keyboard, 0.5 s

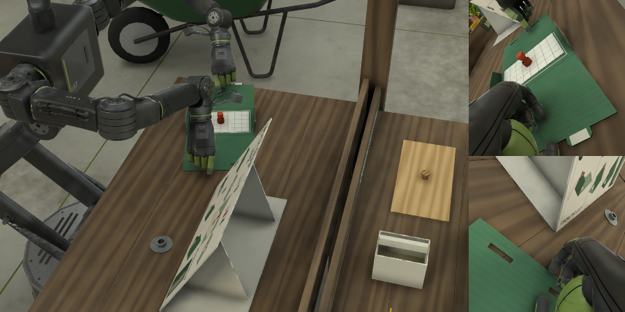R -119 1247 1408, -1 100 9, 4 9 -99, 20, tips 17 24 107, 16 73 110, 6 44 75, -10 40 66, -21 39 60. L -98 1248 1773, 0 100 -8, -5 8 100, 20, tips 17 -22 108, 17 -69 108, 6 -43 75, -10 -40 66, -21 -39 59. Base. Camera 1248, -3 65 76, 100 4 0

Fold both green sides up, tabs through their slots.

R> r27 w4 k6 x16 thumb 0 1 -1 index 0 -3 -1 L> a1 r22 s3 i6 x14 thumb 0 -3 -1
